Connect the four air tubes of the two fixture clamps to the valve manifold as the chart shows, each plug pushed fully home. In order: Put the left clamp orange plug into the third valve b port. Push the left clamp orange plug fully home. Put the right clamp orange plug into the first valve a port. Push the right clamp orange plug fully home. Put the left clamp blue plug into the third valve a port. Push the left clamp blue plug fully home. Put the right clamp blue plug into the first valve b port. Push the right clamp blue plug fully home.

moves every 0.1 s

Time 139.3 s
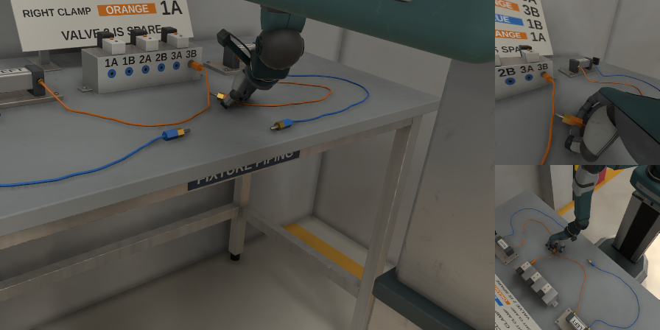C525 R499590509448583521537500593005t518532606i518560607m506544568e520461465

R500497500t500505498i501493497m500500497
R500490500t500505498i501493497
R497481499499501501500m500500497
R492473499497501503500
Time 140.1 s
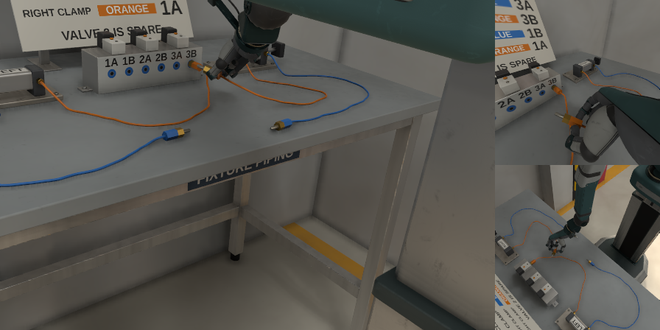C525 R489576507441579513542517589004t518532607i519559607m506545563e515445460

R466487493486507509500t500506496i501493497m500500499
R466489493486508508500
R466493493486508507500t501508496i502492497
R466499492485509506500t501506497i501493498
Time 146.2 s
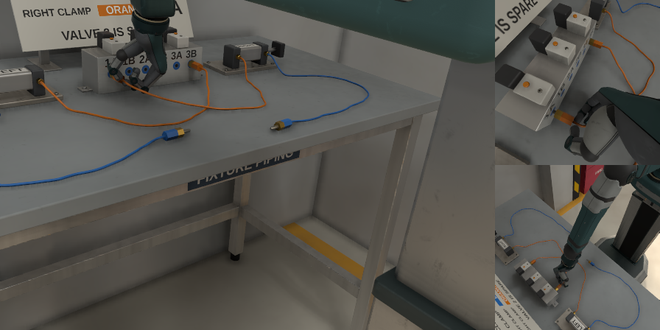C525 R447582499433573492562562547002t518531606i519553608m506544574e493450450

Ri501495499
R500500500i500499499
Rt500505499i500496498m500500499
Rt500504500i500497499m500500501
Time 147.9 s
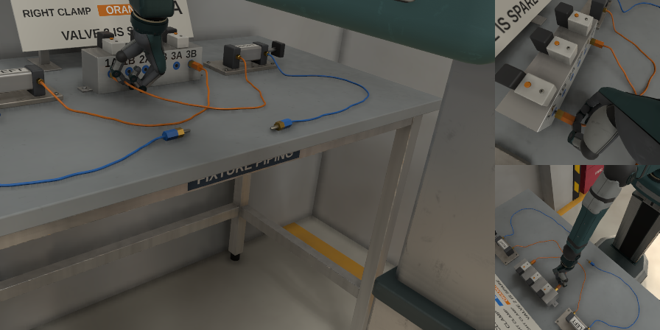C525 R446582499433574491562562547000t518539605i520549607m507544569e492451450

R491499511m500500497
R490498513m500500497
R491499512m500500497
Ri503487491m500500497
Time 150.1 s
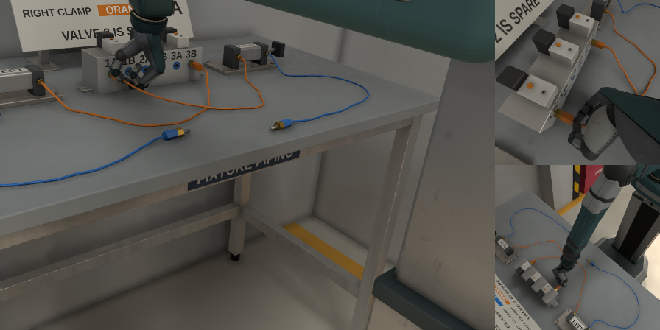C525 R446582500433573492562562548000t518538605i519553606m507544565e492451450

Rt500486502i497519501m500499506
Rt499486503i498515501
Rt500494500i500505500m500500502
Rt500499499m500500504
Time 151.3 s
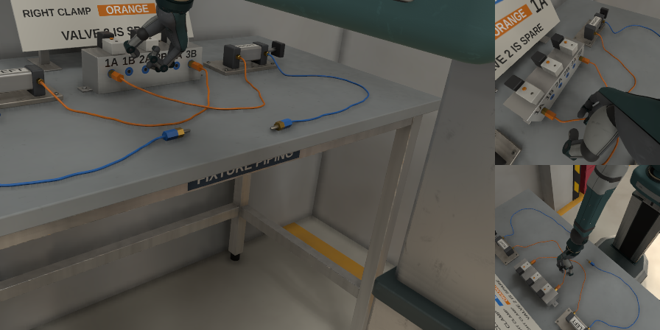C525 R457569494433574492555557562015t517526606i517568607m507544574e498435448

R508498488512484499500
R507498488512485499500
R507498488513486499500
R507499488513486498500
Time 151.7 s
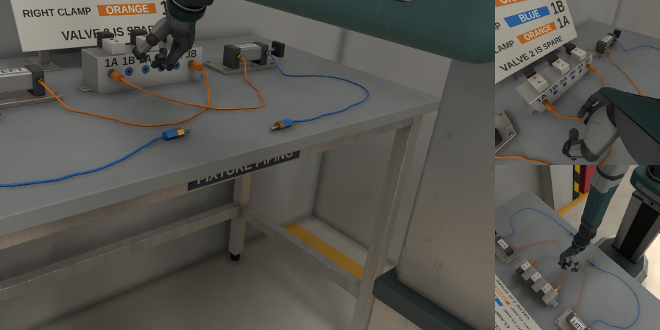C525 R461569489435576491539543581015t517526606i517568607m507544574e499434448

R507499488513486497500
R507499487513486497500
R507499487514486497500
R507498487514487496500
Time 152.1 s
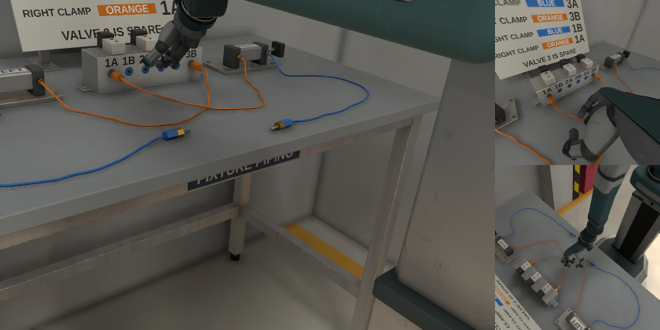C525 R464568484440580494522523595015t517526606i517568607m507544574e499434448

R507498487514487496500
R506499487514488496500
R506500487514488495500
R506500488515488495500
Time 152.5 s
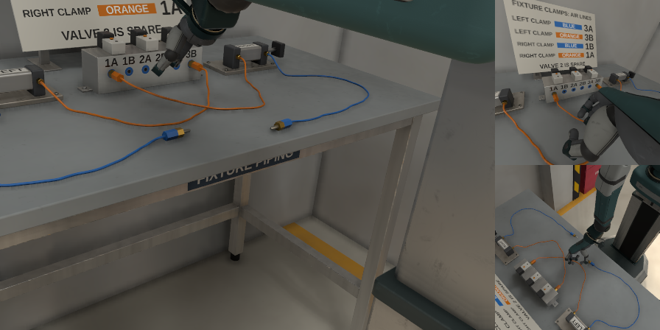C525 R468568479446584501505502600015t517526606i517568607m507544574e499436449

R506501487515489495500
R506501487515489494500
R507502487515489494500
R507502487515490494500
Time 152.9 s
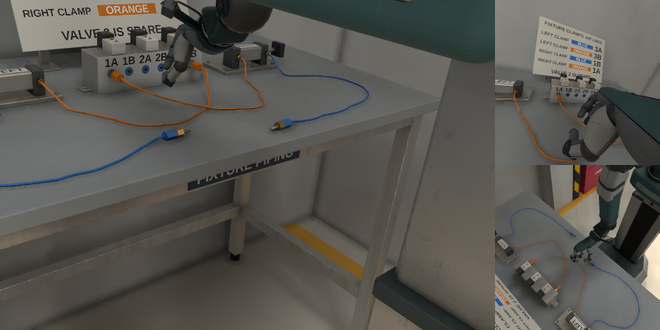C525 R472568475452587512488480597015t517526606i517568607m507544574e497442450

R507502487515490494500
R507502487516491493500
R506502487516491493500
R506502487516491493500
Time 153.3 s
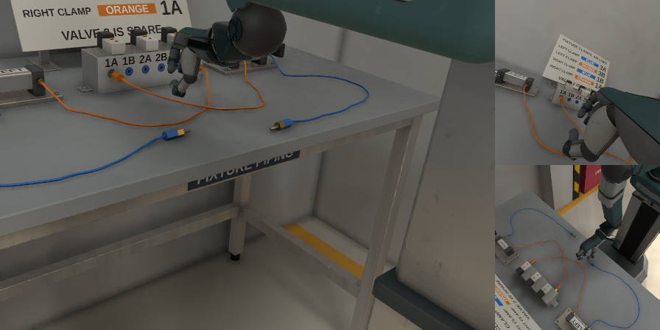C525 R475569470457586527473460587015t517526606i517568607m507544574e495449452

R507502486516492493500
R507503486516493492500
R507503487516493492500
R506503488516494493500
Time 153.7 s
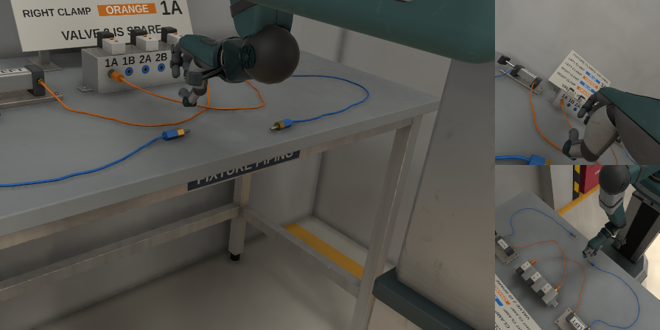C525 R479570465462582543459444572015t517526606i517568607m507544574e493459453

R505502489515495494500
R504502491512496495500
R504502493509497496500
R502501496
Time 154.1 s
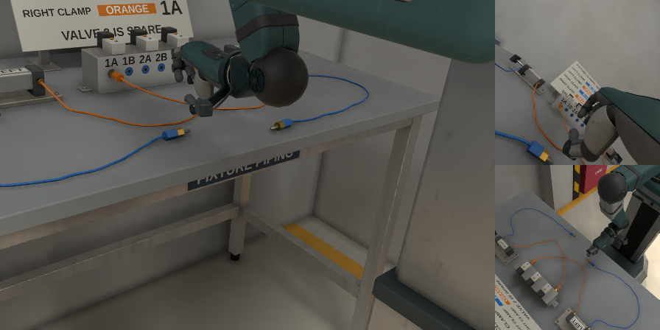C525 R481570462465577554452436560015t517526606i517568607m507544574e492468452

hold
R500500500500500500500
hold
R500501500499500499500
R499504499496499496500
R498506499492499493500
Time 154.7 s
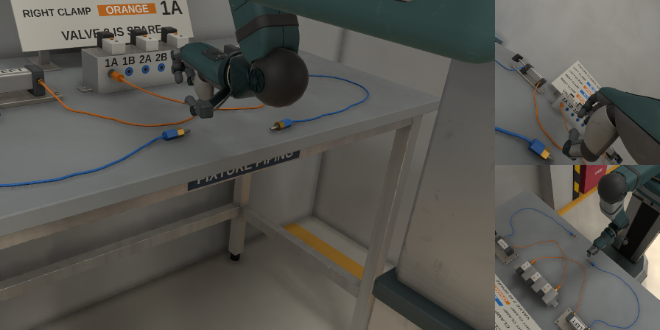C525 R480571462466578552450438560015t517526606i517568607m507544574e492468452

R496509499488499491500
R496511499486498489500
R496511499485498488500
R496511498485498488500
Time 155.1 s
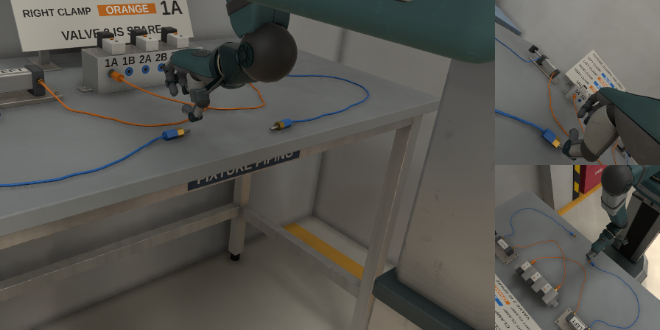C525 R479576461479591536440458568015t517526606i517568607m507544574e491457451

R496511498485497488500
R496512499485497487500
R496512499485497488500
R496512499486498489500
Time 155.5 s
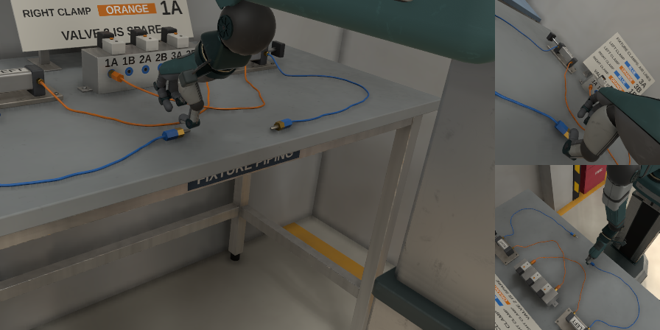C525 R478581460495598517432485572015t517526606i517568607m507544574e491447448

R497516499489498491500
R497519500492498493500
R498519499
R499514500
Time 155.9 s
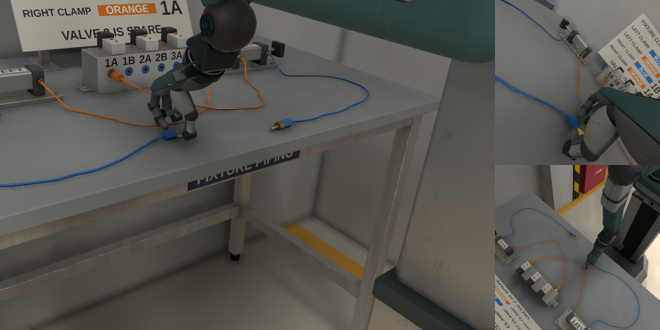C525 R478589459506600505429500571015t517526606i517568607m507544574e490449448

R501508499
hold
hold
Rt500504500i500496501
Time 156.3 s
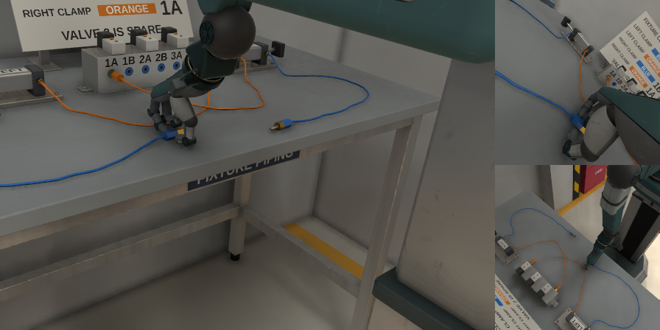C525 R478591459505600505430500571015t517526606i517567607m507544574e490450448

hold
hold
Rt500503500i500496501
Ri500496501
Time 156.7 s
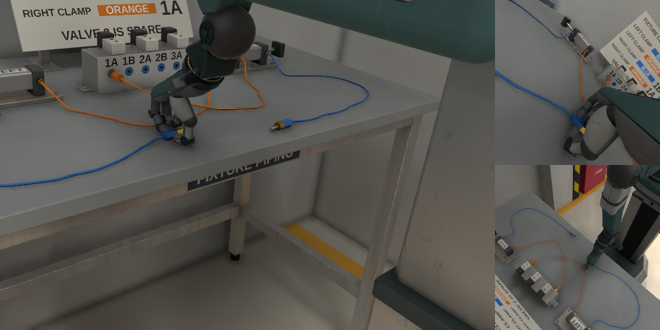C525 R478591459505600506430500571008t517531606i518563607m507544574e490450448

Rt500498500i500496501
Rt500496500i500496500
Rt500500499i500499499m500500499
R501502500501498499500t500503499i500499499m500500497
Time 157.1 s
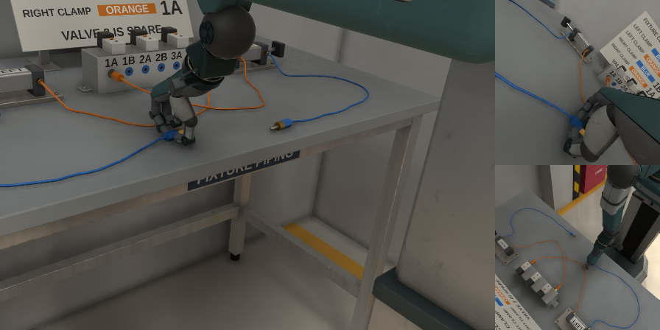C525 R478591459506600506429500571008t517529606i518560607m507544574e490450448

R500501500502495497500
R500500500504491495500m500500497
R500500500506488494500m500500497
R500500500507487494500
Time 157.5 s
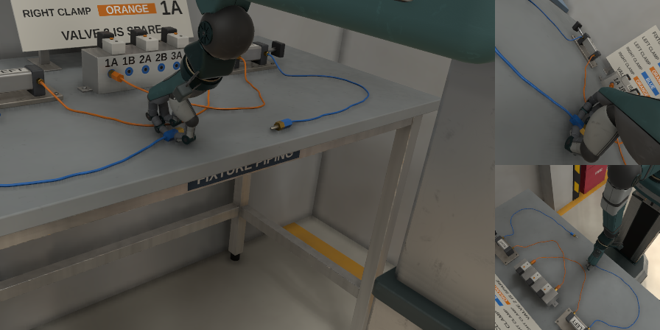C525 R478591459511598514420500560006t517531606i518560607m507544570e489450447

R500501500508486494500
R500501500509486494500m500500499
R500501499510486494500
R500501499510486494500
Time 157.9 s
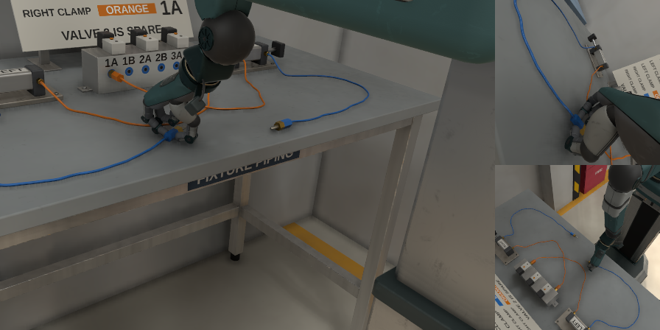C525 R478590460514594530410500543006t517531606i518560606m507544568e488452447

R500501500510487494500
R500501500510488495500
R500501500509490496500
R500501500507493497500
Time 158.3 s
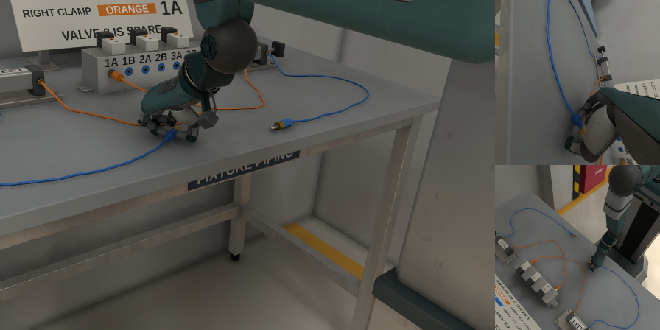C525 R478590460514588545404501528006t517531606i518560606m507544568e486455446

hold
R501501500501499500500
hold
hold
Rt501504499i501495499
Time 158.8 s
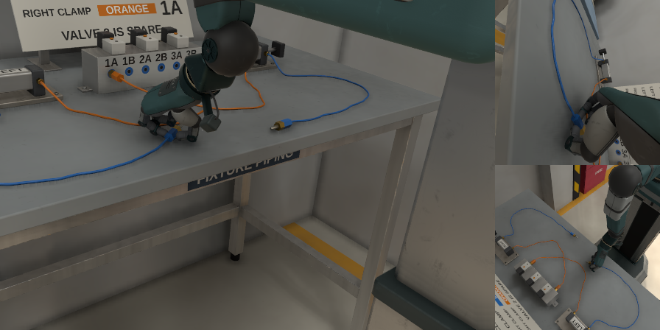C525 R478590460513587547403500526006t517531606i518560606m507544568e486456446

R500500500t501508497i501492497m500500499
R500494500t501511495i502488495m500500497
R500486501500500500500t501511495
R501476507501498497500t501512495i502489495m500500497
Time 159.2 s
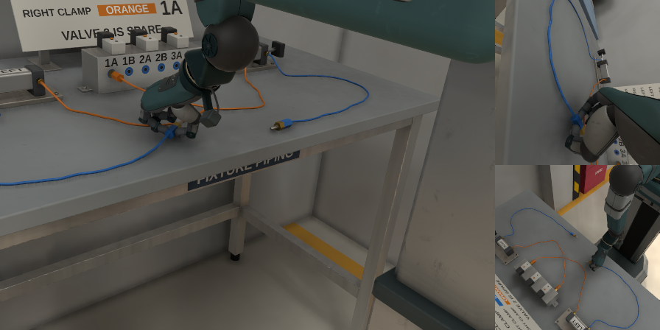C525 R477587460513587547403501526003t518533606i518558606m507544566e486453446

R501471514501496494500m500501498
R501475523502494490500t501512494m500501498
R501483530503491487500i502489494m500501498
R501488534503489485500
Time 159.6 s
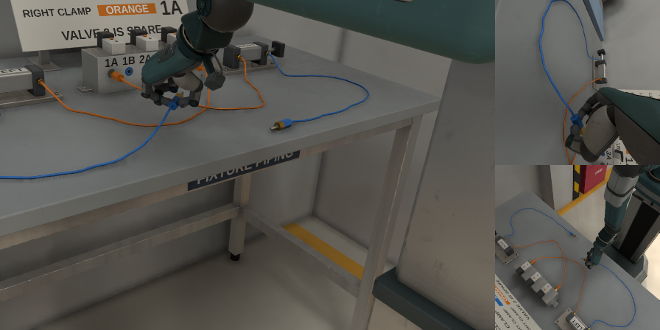C525 R478577469520583552402513518003t518533606i518558607m507545564e491440445

R501488535502489485500
R501488534501488486500
R502489534501488486500
R502492534501488486500
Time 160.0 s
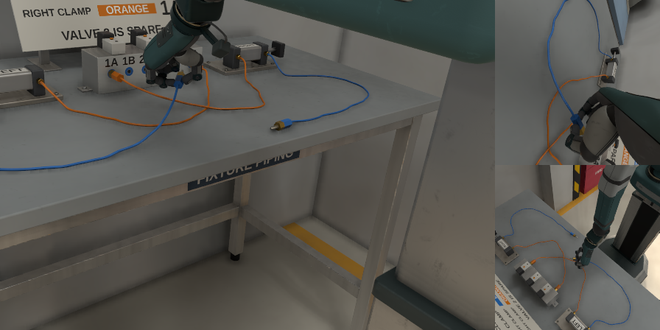C525 R477572483527576559406533502003t518533606i518558607m507545563e497433446

R503495534501487487500
R503499533500487487500
R504502532500487487500
R505504531500486488500
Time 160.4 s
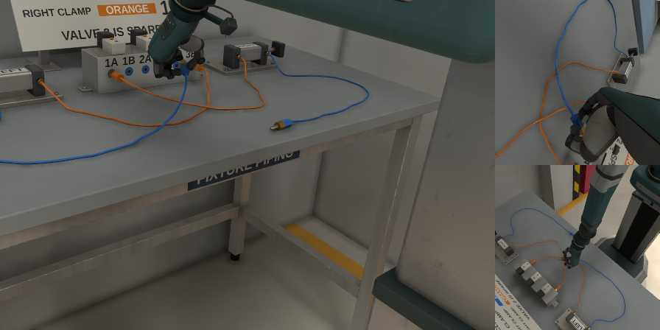C525 R478571498529570566415550485003t518533606i518558607m507545563e500434449

R505504531499486488500
R505504532498486488500
R504504532498485489500
R505505531498485490500
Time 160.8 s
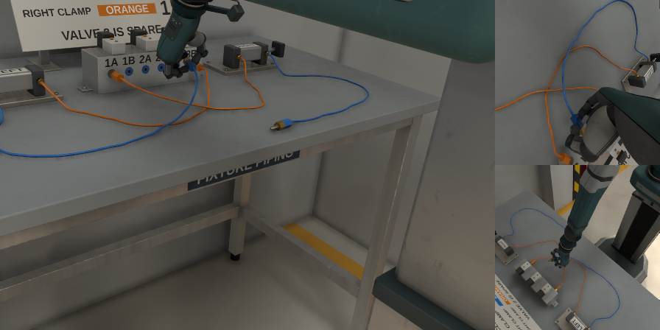C525 R479573511526566571430564467003t518533606i518558607m507545563e503440453

R504506530498486491500
R502510528498487492500
R500514525499490494500
R497516518500494497500
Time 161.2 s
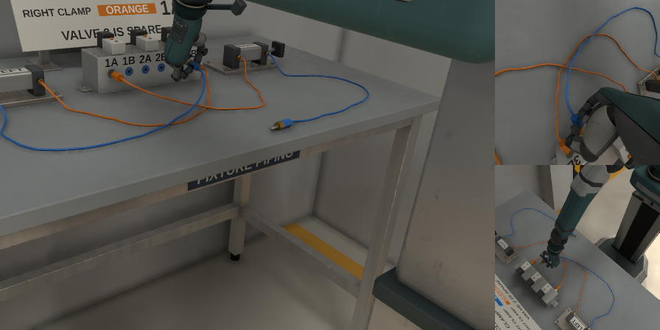C525 R479577523521564574445570454003t518533606i518558607m507545563e504449457

R496515510500498499500
R497509504
hold
R500501499
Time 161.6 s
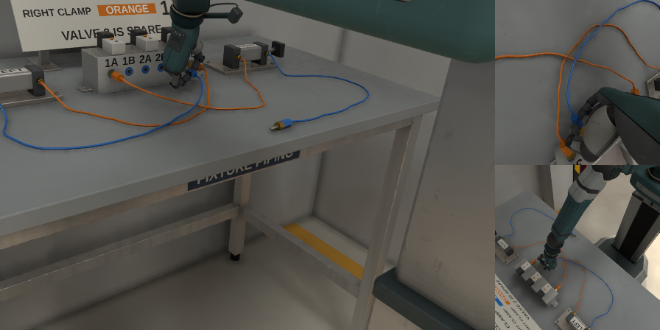C525 R478581526520564574447571453003t518533606i518558607m507545563e503454458

hold
hold
hold
R497499504499500499500
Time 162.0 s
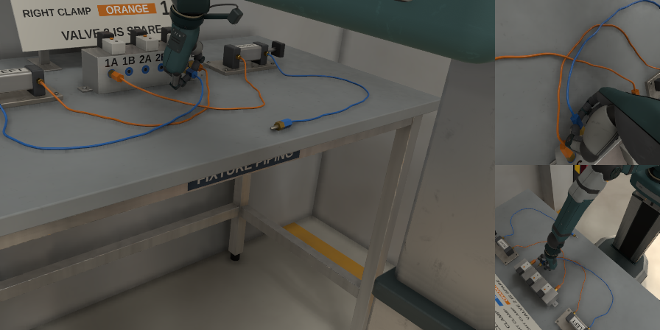C525 R478582526520564574447571453003t518533606i518558607m507545563e503454458

R495499507498499499500
R494499507498499499500
R495500505
R496500504
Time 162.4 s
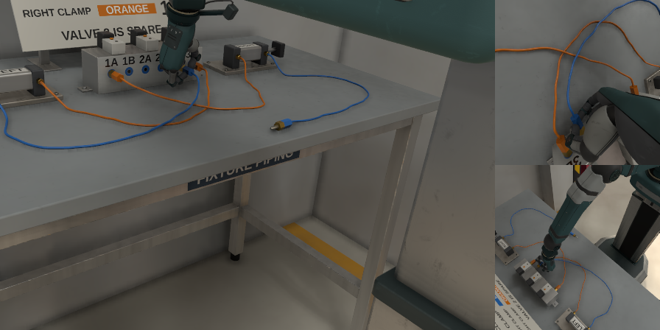C525 R476581528520566573448570451003t518533606i518558607m507545563e503457458

R497500505
R496500505
R496499505
R495499506
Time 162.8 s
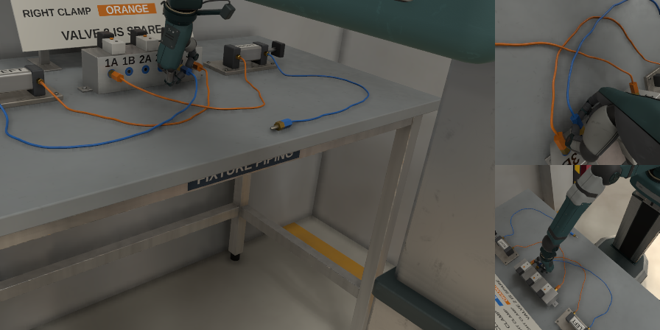C525 R474582530520566573448570451003t518533606i518558607m507545563e503458458

R495499506
hold
hold
R499499502
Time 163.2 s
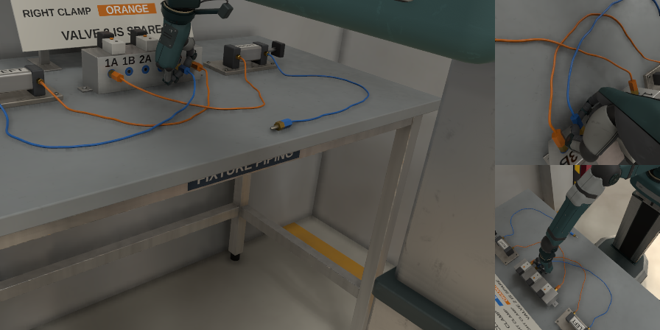C525 R473582531520566573448570451003t519533606i518558607m507545563e502459458

Rt499511494i503488493
Rt499509496i502491496
R499500502t499503499i499496499
Rt499499500i494502500
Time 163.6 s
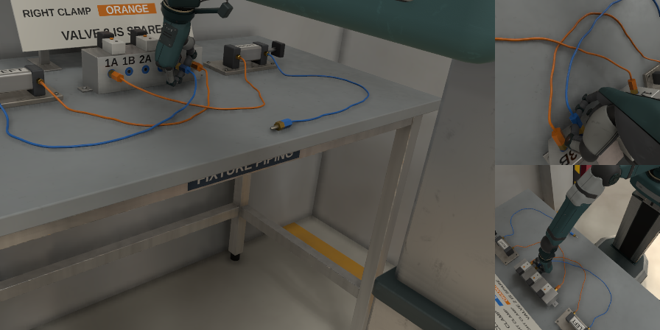C525 R473581531520566573448570451003t519533606i521558607m507545563e502459458

Rt499496501i497503500
Rt499496500i499504500
Rt500497500i499503500
Rt500499499m500500501
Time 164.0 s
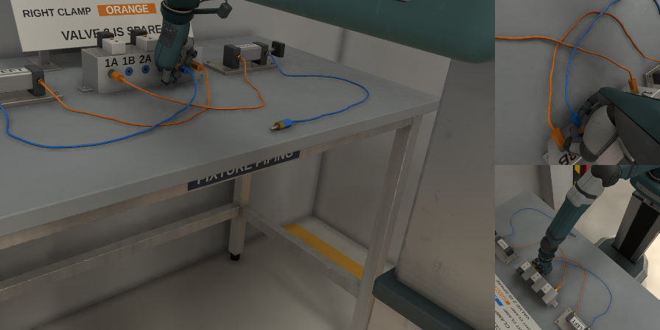C525 R473582532520566573448570451009t518529607i518562607m507545563e502460458

Ri500502500m500499505
R501500499i500501500m500498507
R504500495t499500500i500501500m500498508
R508499490500501500500m499500506
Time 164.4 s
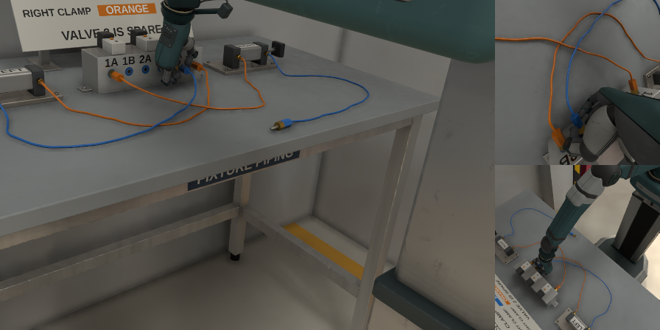C525 R473581531520566573448570451009t518529606i518564607m507543569e502459458

R509499487m499501504
R508499489m500501503
R505500493m500500502
hold
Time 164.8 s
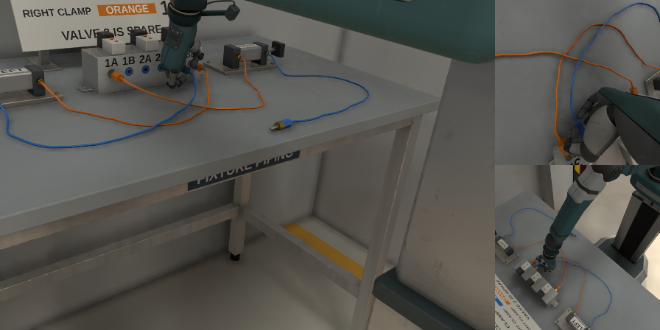C525 R477581527520566573448570451010t518529606i518564607m506544574e503455458

hold
hold
Rt500505500i500495500
hold
hold
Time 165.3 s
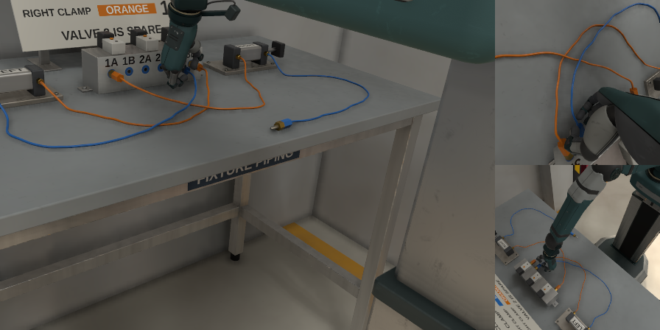C525 R477581527520566573448570451005t518532606i518561608m506543574e503455458

Rt500502500i501495500
Rt500501500i501495500
Rt500497500i501495500
Ri500495500
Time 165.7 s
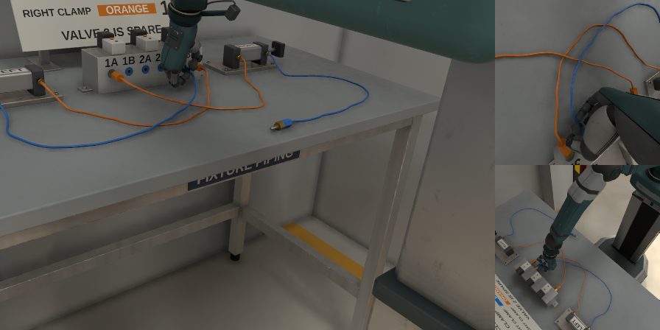C525 R477581527520566573448570451001t518534606i519556608m506543574e503455458

Ri500495500
Ri500495499
Ri501495499
Ri501495498
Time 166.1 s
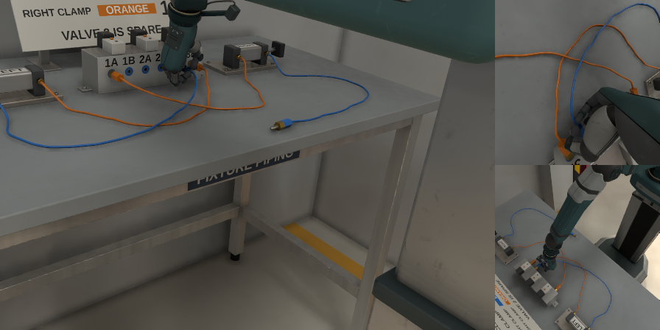C525 R477581527520566573448570451001t518531606i519552608m506543574e503455458

Rt500502500i500498499
Rt501506498i501495497m500500498
Rt500505500i500497499m500501500
R500500502t500504501
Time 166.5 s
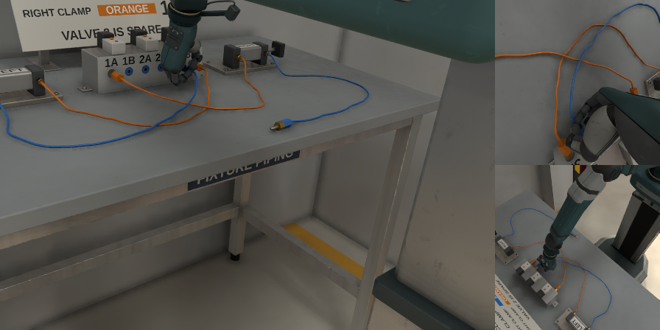C525 R477581527520566573448570451000t518535606i519550608m506543573e503455458

R498500504t500505501i500499500m500500501
R496499506t500505500i500500499
R494499508t500502499i501498498
R492500510t500506497i502493496m500500498
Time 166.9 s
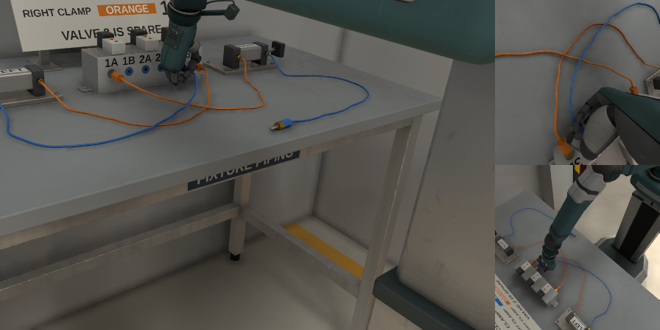C525 R476581527521566572448570451000t519537606i519552608m506543574e503456458

R492500511t500510494i502488493m500500497
R491499512t499512493i501487491m500500497
R492500512500499500500i499488492m500500497
R492499512m500500497
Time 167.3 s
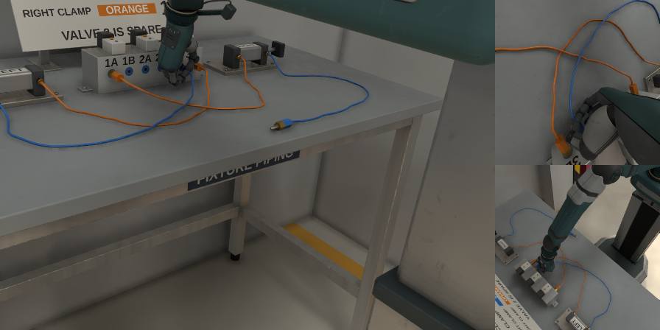C525 R475582529521566572448570451000t520538605i520550606m506544571e503458458

R492498513m500500497
Rm500500497
R492497513t499511495m500500497
Rm500500497
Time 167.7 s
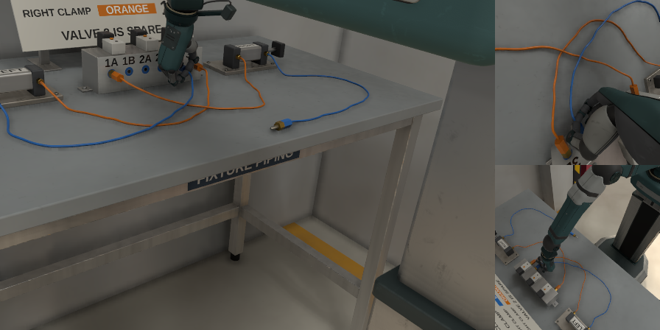C525 R475582529520566572448570450000t520538604i520550606m506544567e502459458

R494497511
R497497507m500500497
R500497503
R502497499m500501498
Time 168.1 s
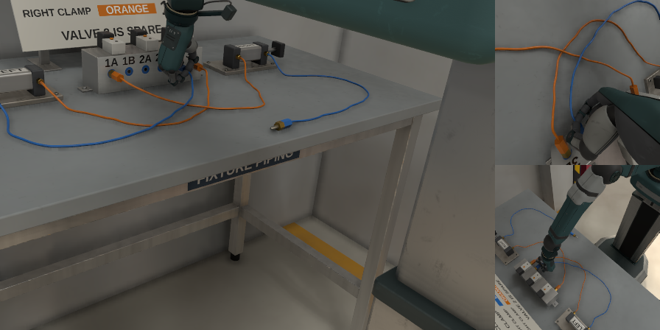C525 R475582528520566573448570451000t520538605i520550606m506544564e502457458

R503498497500501500500
R503499498t500512494
Rt500510494i502489493
R502500500t500511494i503488492
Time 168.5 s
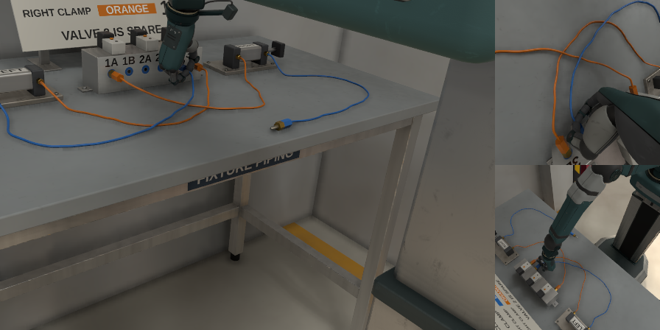C525 R476581528520566573448570451000t519538606i520550607m506545563e503456458

Rt500512493i503487491
hold
hold
R501500498t500510494i502490493m500500501
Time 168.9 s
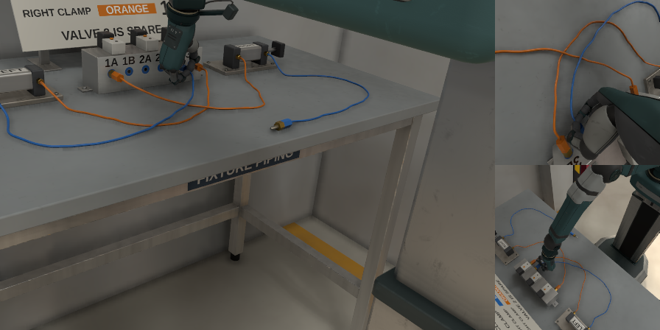C525 R476581528521566573448570451000t519538606i519550607m506545563e503456458

Rt499501499i500500498m500498503
Rt498491500i498513500m500499506
R501500499t498488502i498517501m500499510
Rt498486502i498516500
Rt499493501i499509500
